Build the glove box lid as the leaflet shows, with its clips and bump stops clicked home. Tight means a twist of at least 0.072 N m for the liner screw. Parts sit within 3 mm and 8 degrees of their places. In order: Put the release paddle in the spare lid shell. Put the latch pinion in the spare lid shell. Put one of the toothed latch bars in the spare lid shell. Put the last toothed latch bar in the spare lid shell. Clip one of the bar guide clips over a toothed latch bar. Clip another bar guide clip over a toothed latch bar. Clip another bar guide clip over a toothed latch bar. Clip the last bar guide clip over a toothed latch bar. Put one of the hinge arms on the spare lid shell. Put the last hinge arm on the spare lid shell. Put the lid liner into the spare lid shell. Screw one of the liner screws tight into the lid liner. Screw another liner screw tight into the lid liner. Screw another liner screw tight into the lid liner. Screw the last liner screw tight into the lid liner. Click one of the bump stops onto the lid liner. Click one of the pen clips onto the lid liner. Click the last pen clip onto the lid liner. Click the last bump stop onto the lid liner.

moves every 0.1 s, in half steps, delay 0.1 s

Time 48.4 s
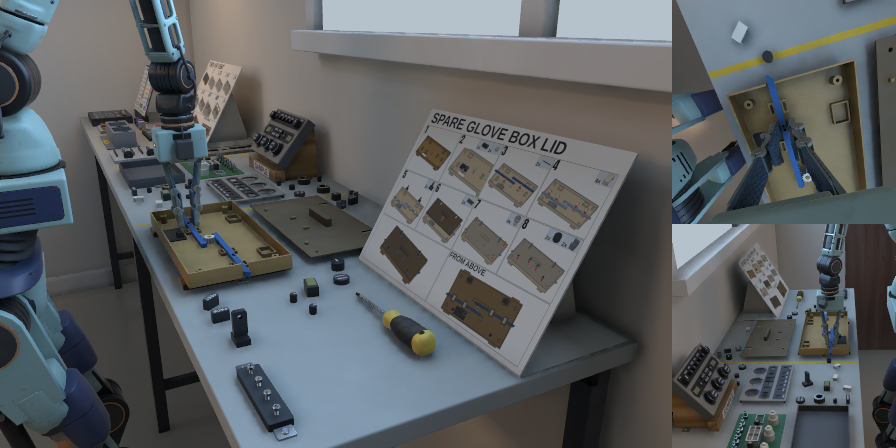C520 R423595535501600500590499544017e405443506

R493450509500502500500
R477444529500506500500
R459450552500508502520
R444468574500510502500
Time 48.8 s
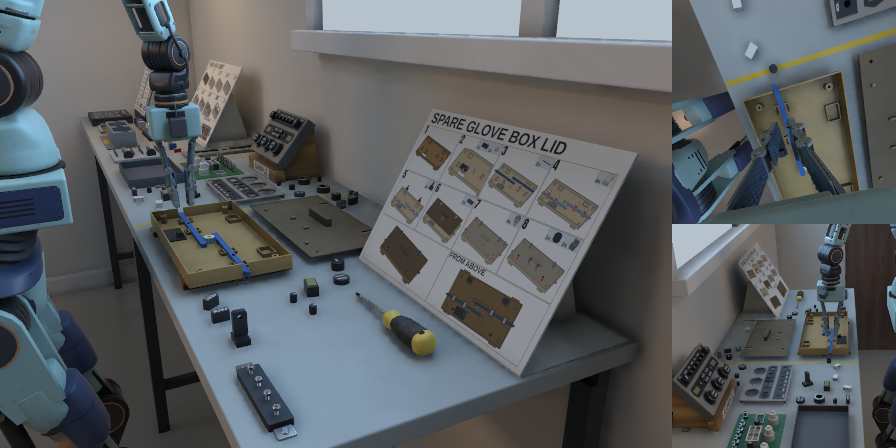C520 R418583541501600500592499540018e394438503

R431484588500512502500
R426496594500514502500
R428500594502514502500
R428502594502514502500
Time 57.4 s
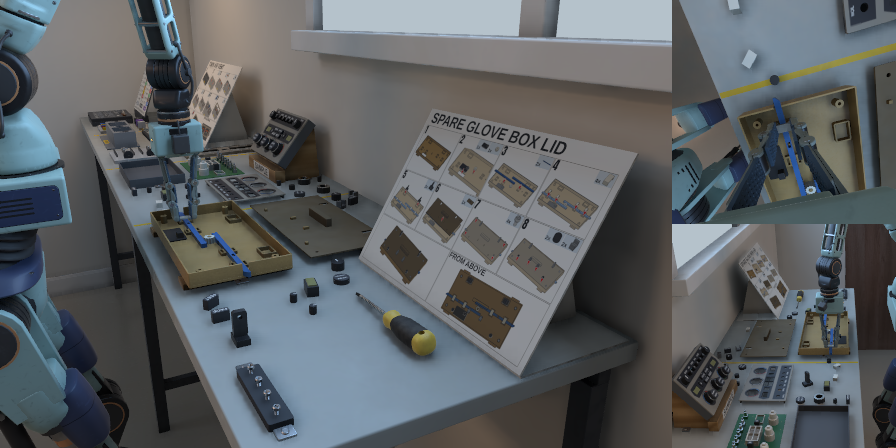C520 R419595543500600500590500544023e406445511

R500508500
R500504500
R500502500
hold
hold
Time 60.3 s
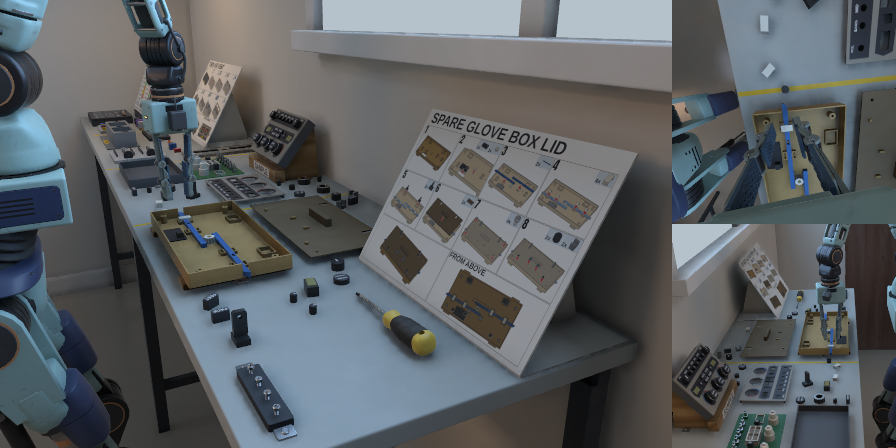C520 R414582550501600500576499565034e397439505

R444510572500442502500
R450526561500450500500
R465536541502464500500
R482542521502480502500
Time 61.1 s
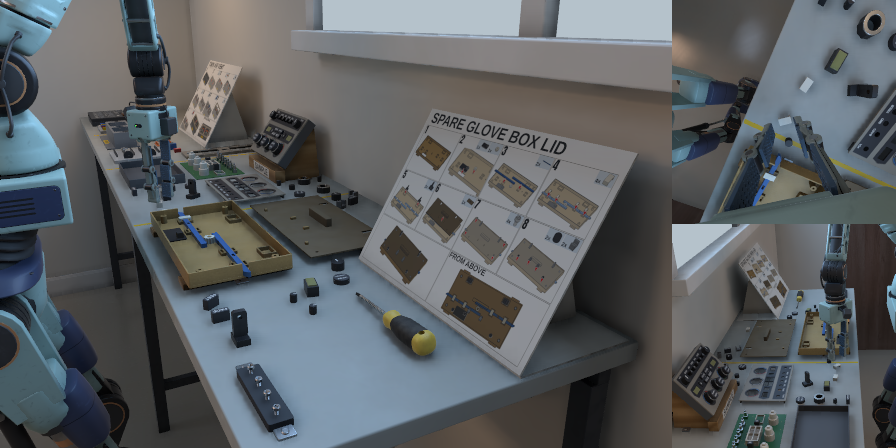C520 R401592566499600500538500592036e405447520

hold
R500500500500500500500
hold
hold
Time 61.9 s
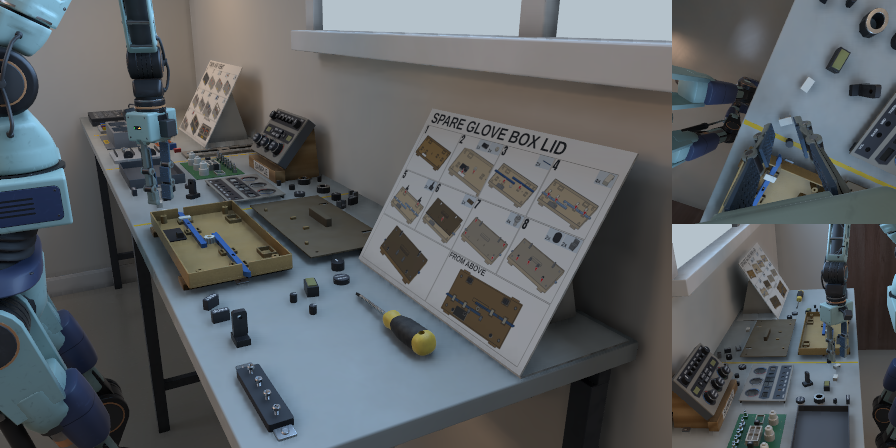C520 R401592566500600500538500593036e405447521

R502522502
R500524502
R500524500
R500518500
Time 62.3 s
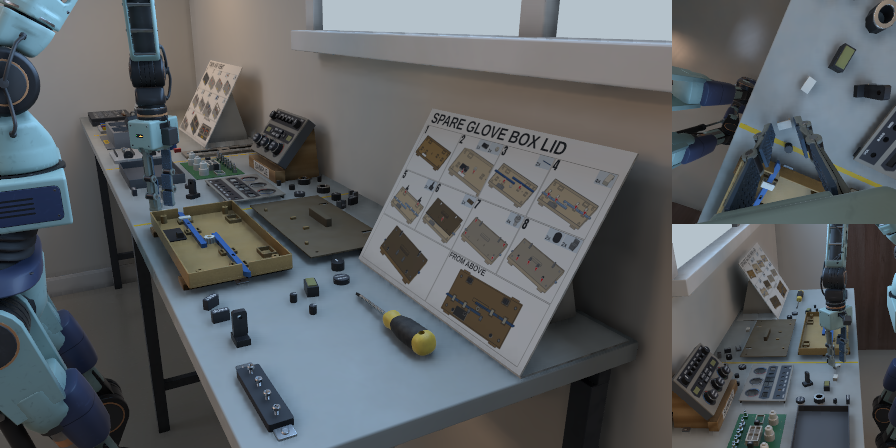C520 R402598567500600500538500593036e407450525

R500510500
hold
R500502500
hold
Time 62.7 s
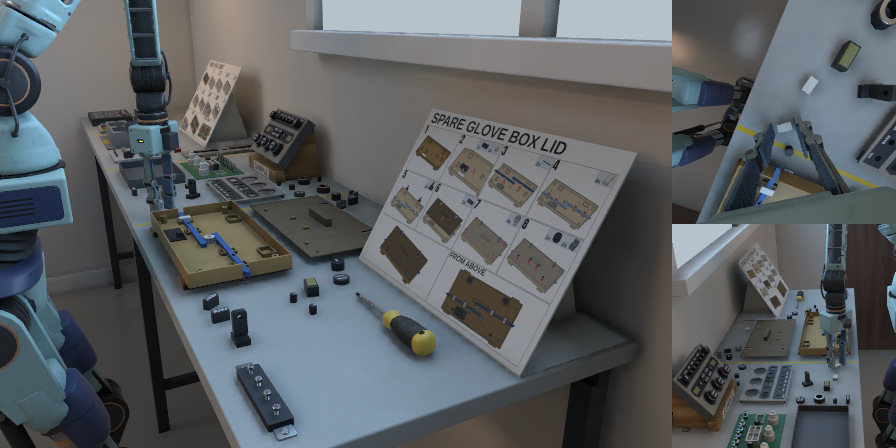C520 R402599567500600500538500593036e407451527

hold
R500498500500500500464
hold
R500500500
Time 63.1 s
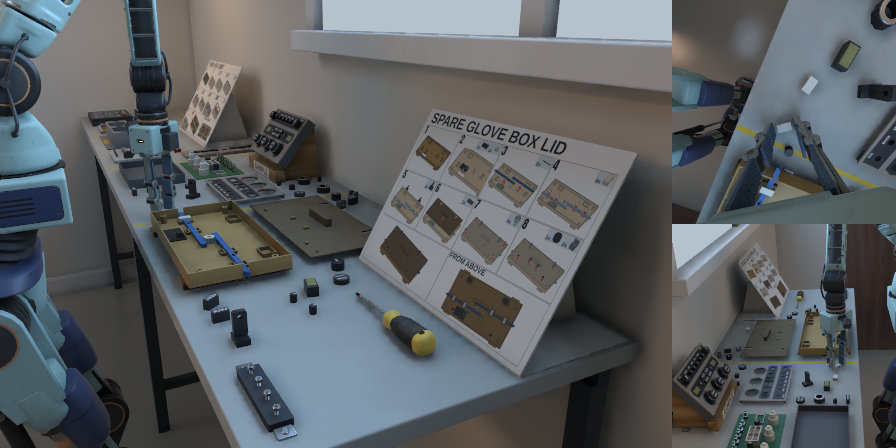C520 R402599567500600500538500593024e407451527

hold
hold
hold
hold
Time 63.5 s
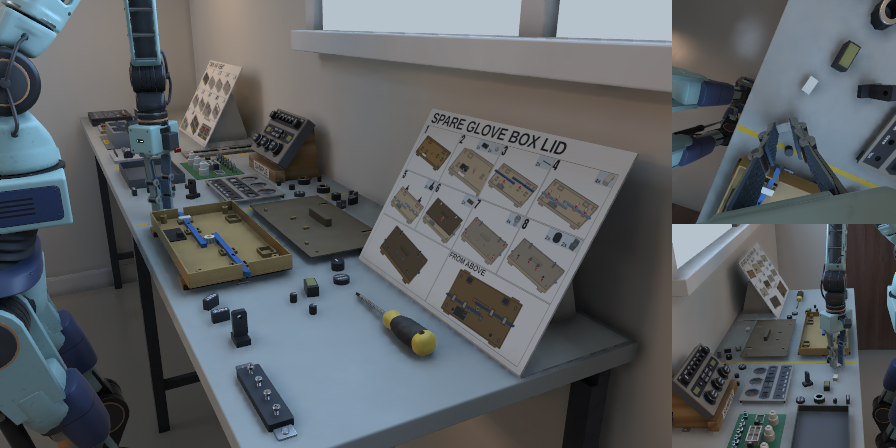C520 R402599567500600500538500593023e407451527

hold
R500492500
R500482500
R503464496500504500500
R506448491500510500500
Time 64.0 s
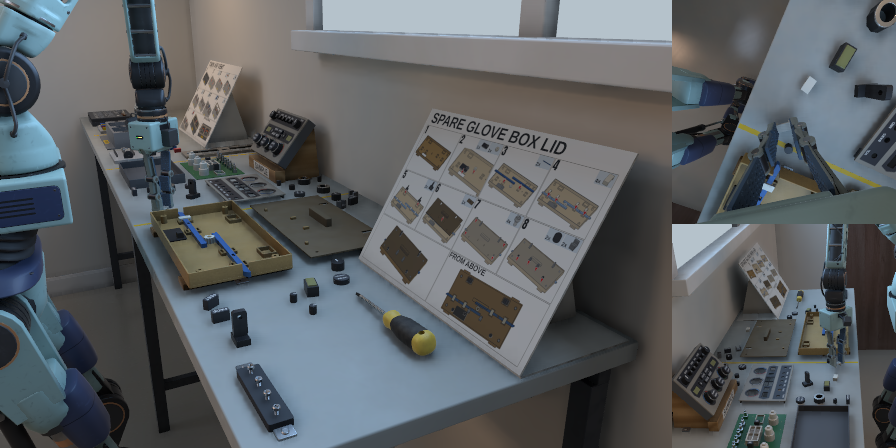C520 R402595567500600500539500592023e406449523

R519440473500522500500
R532442450500530502500
R548460427500540502500
R561480408500548502500
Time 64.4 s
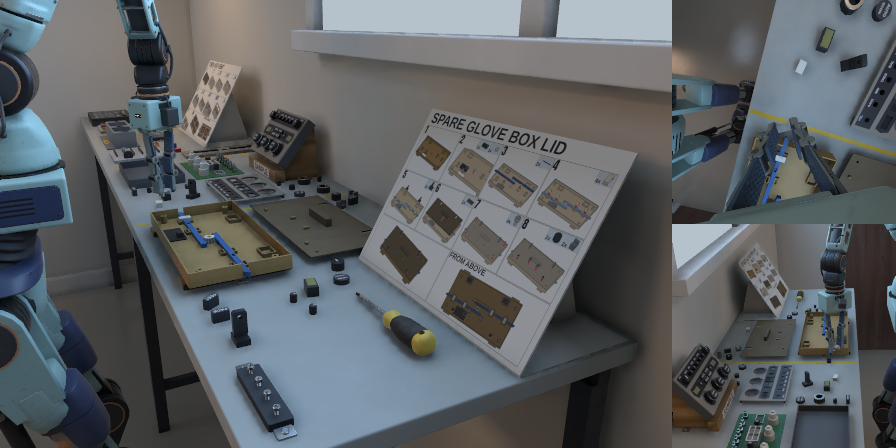C520 R408583556500600501558500581023e399440507

R566494403500550500500
R566500403498548500500
R559508410498542500500
R551518421498536500500
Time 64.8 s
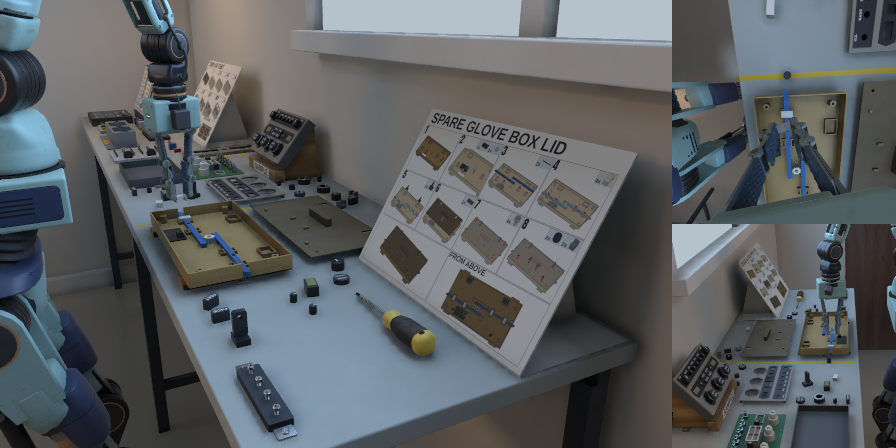C520 R422583535499600501583500556023e396438497

R537532445498526500500
R521540469498516498500
R510536489
R500524498
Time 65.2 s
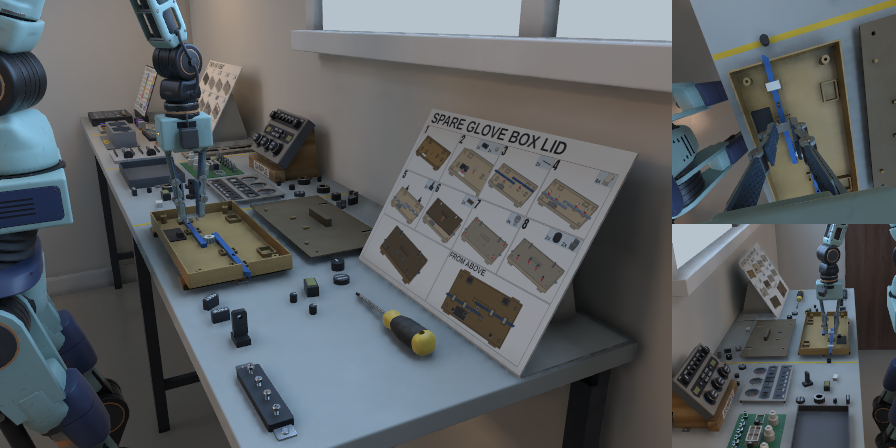C520 R427590527499600501590500544023e404441497

R498510500498500500500
R500502500
hold
hold
hold
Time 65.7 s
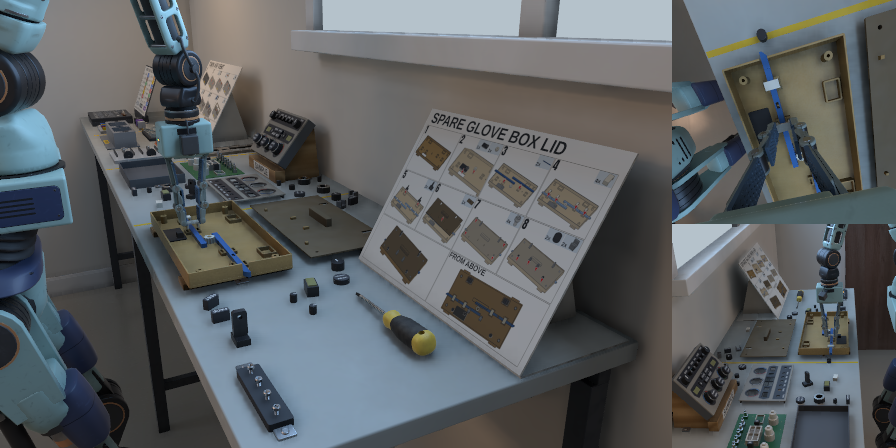C520 R427592527500600500590500544023e405442498

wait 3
R500502500
R500504500
R498506502
R498508500
R498508500
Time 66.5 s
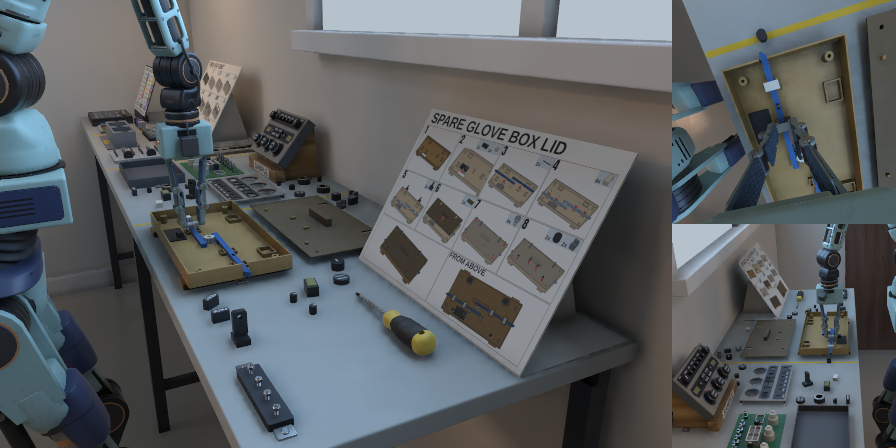C520 R427593527500600500590500544023e406443499

R500508500
R500506500
R500504500
R500502500
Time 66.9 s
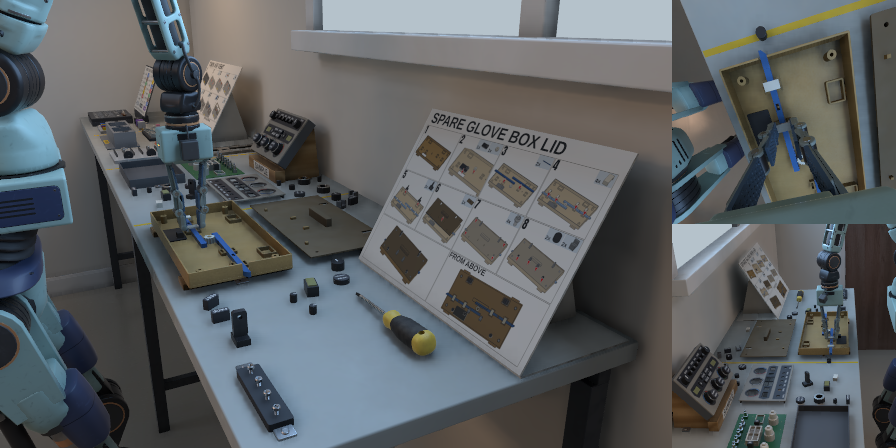C520 R427594527500600500590500544023e407443500

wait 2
R500506500
R500512500
R500516500
R500520500
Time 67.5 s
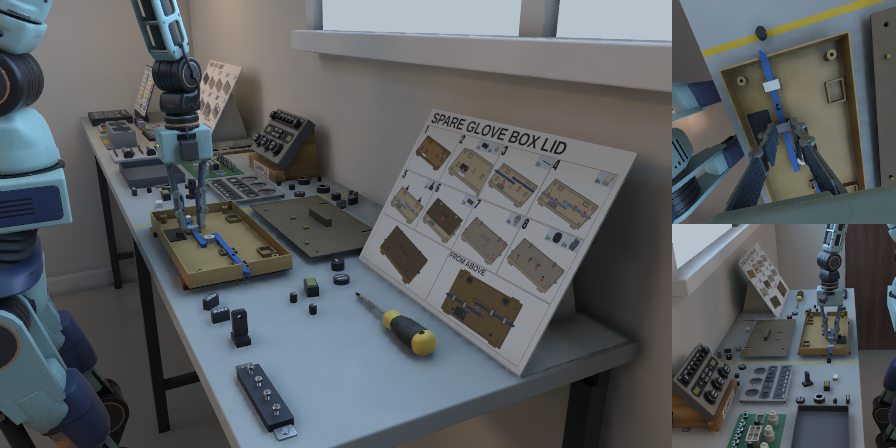C520 R427595527500600500590500544023e407443500

R500520500
hold
R500514500
R500508500
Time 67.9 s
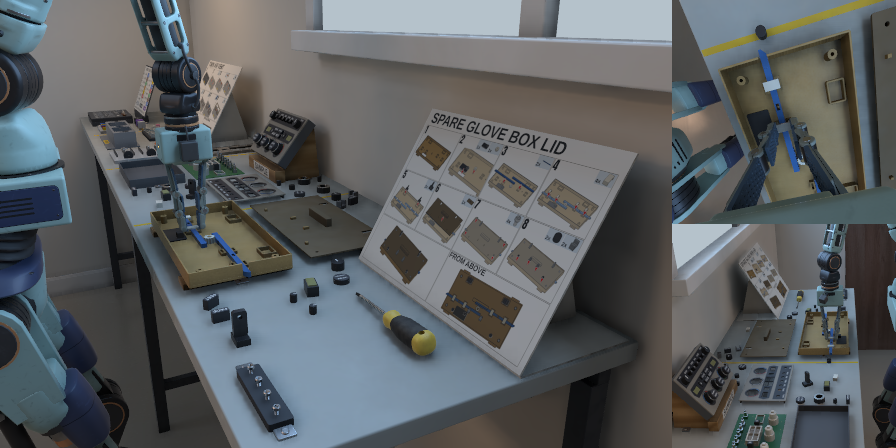C520 R427595527500600500590500544023e407444501

R500504500
R500502502
hold
hold
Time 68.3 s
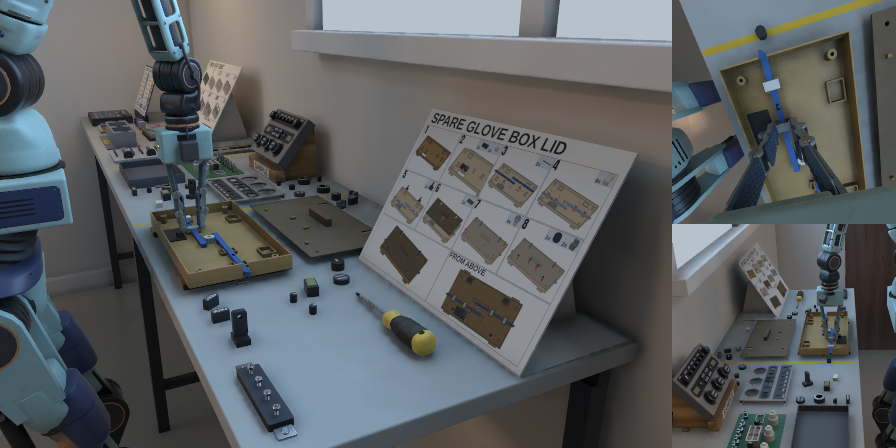C520 R427595527500600500590500544023e407444500

R500500500
R500498500
R500496500
hold
hold
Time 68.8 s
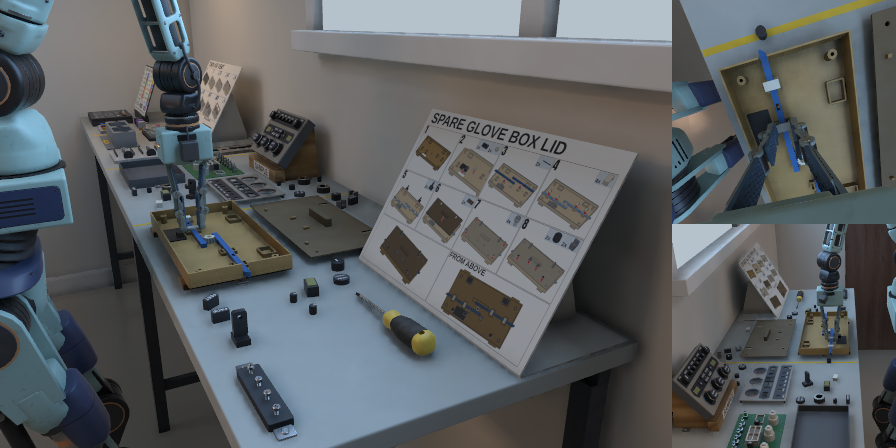C520 R427595527500600500590500544023e407443500

R500500500
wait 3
R500500500500500500510
R500500500500500500509
hold
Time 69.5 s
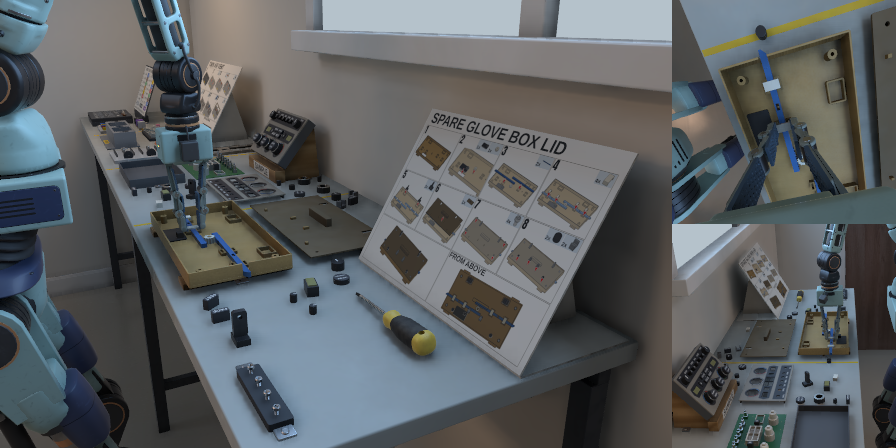C520 R427595527500600500590500544029e407443500

hold
hold
hold
R500490500
R500476502500498500500
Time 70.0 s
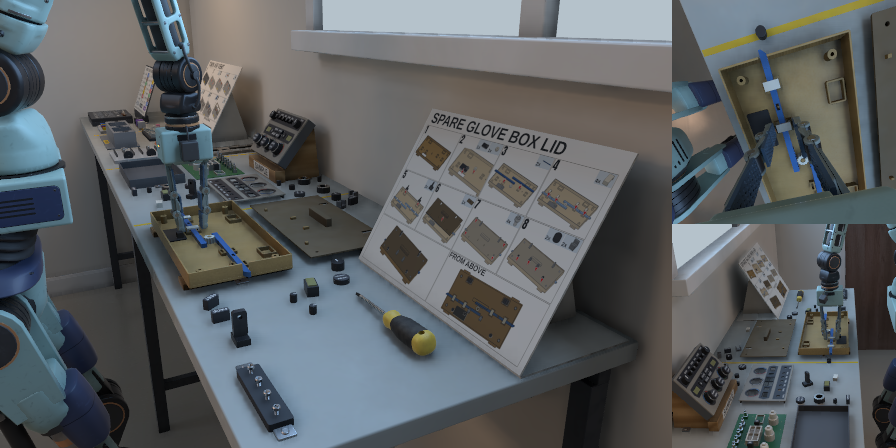C520 R427595527500600500590500544032e407443500

R495460505500492500500
R489450517500482500500
R475452545500466500500
R458462572500452500504
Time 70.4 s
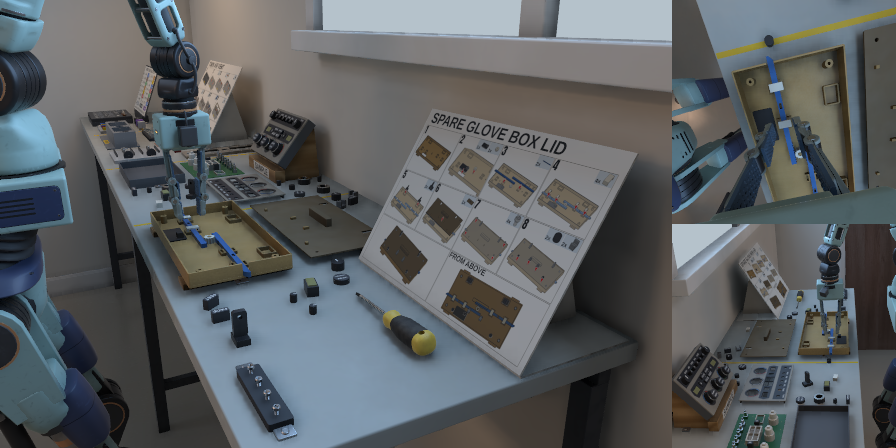C520 R425585530500600500585500553032e397439496

R445478592500438500500
R440494600500428502500
R440500600500424502500
R442502598502424500500
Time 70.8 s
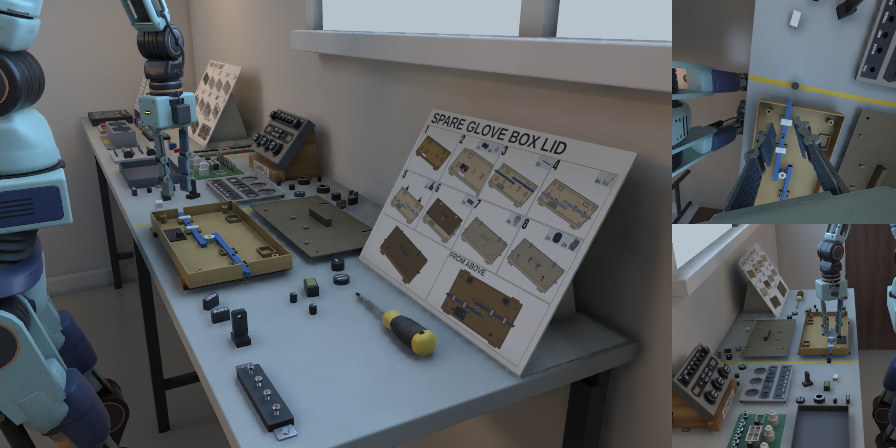C520 R414581550500600499550501587032e399440504

R440502600502424500500
R440502600502428502500
R442508596502436502500
R448518587502444500500
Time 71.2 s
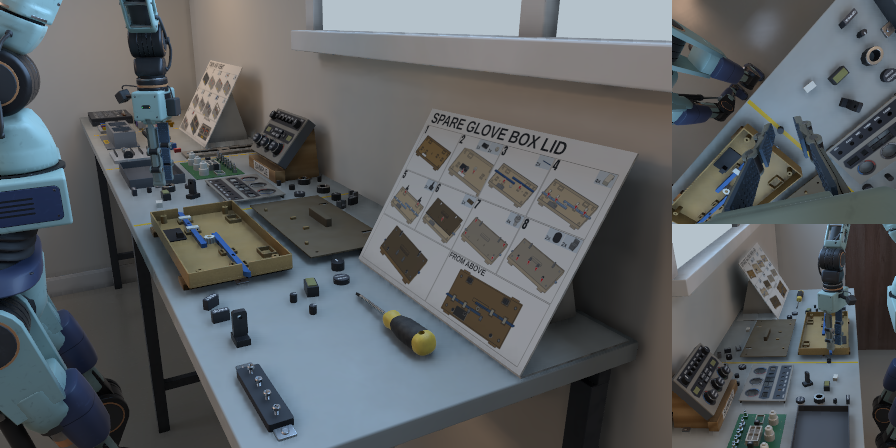C520 R401581572500600499496501600036e407447517

R462534563502458500500
R478544535502474500500
R492538513502486500500
R499524504
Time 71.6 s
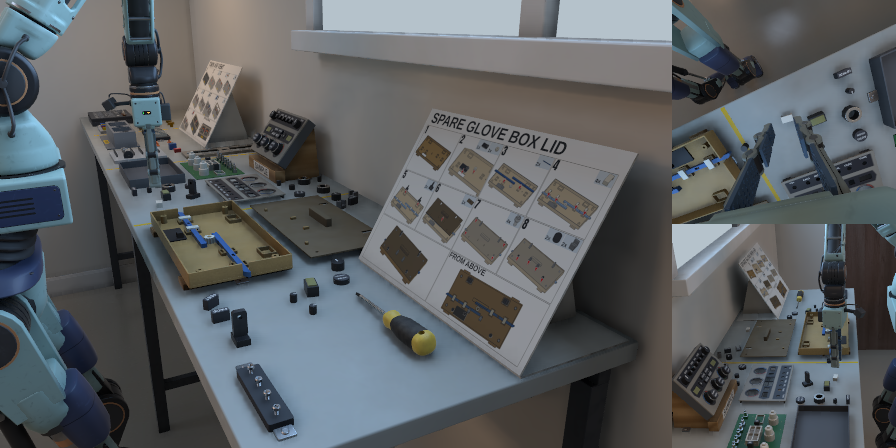C520 R393589584500600499468501595036e411454529

R500512500
hold
hold
hold
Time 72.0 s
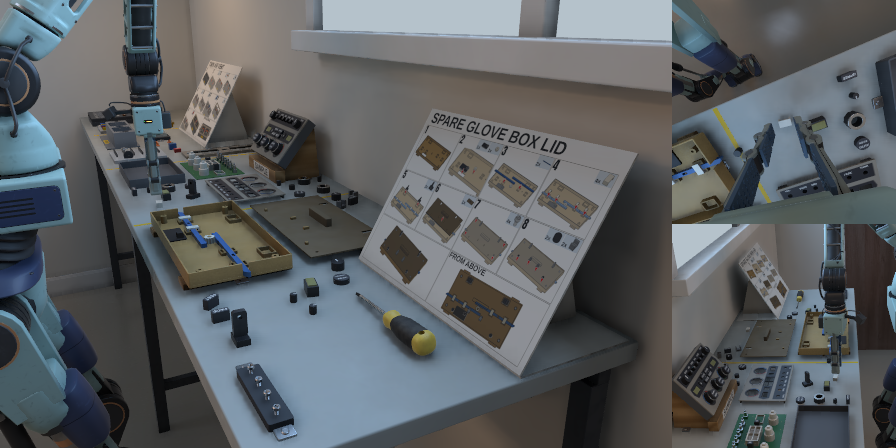C520 R393592584500600500467500595036e411455530

hold
R502504500
R502508500
R502516502
R504522503
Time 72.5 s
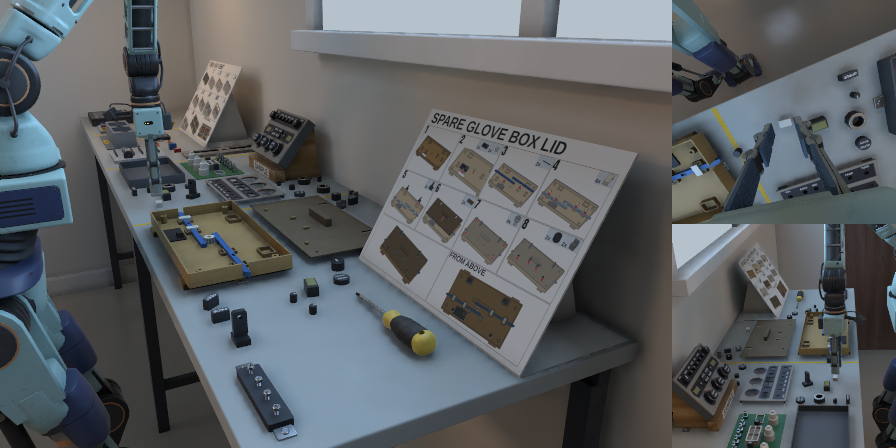C520 R394593584500600500468500595036e412456531

R504526503
R502522500
R500518500
R500512500
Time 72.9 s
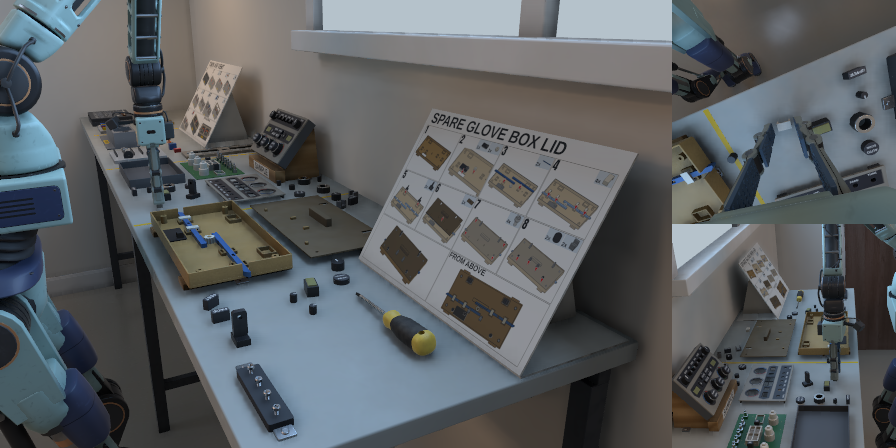C520 R394598585500600500467500595036e413459534

hold
hold
hold
R500500500500502500464
hold
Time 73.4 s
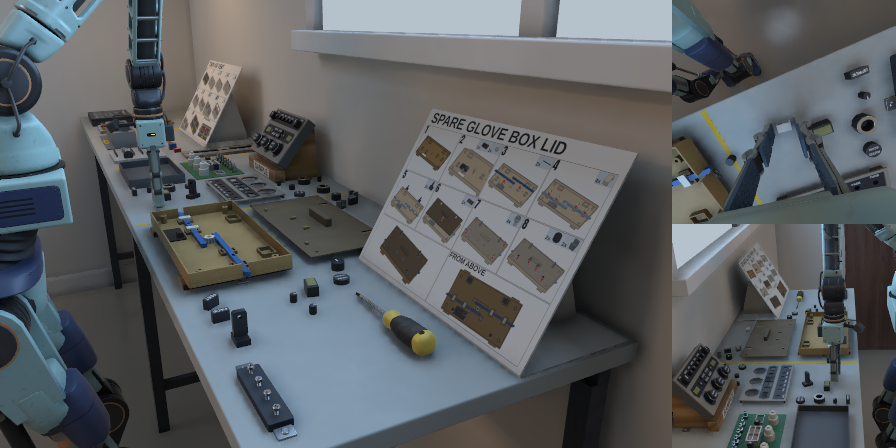C520 R394599585500600500468500595036e413459535

hold
hold
hold
hold
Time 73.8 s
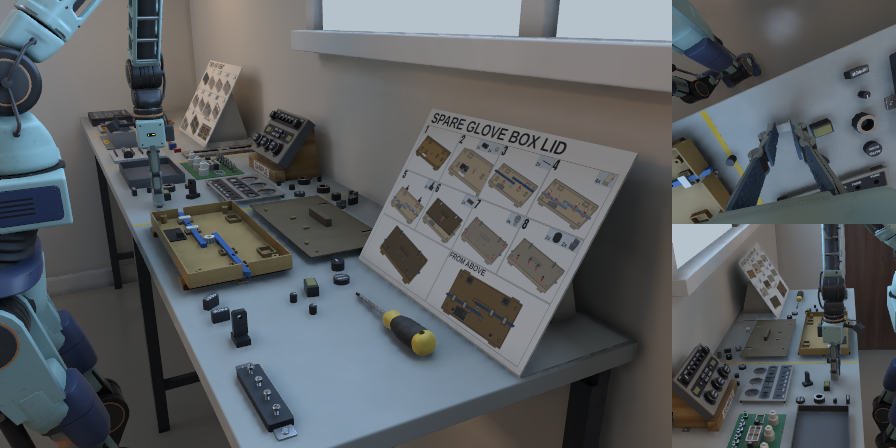C520 R394599585500600500468500595023e413459535

hold
hold
R500490500
R500480500
R503464496500504500500
